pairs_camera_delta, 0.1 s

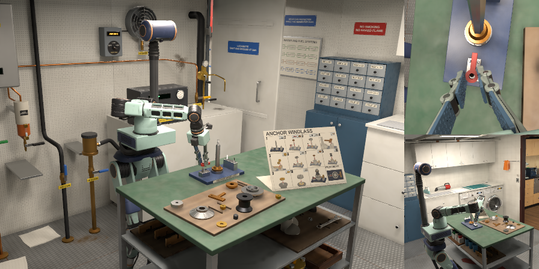R 4 136 1982, 14 83 54, 87 15 -47, 22. Base. Camera 1640, 3 -96 -28

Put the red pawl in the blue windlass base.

position x=+0 y=+3 z=+4 rotation rx=+0.2 ry=+0.1 rz=+0.0 grip=-22
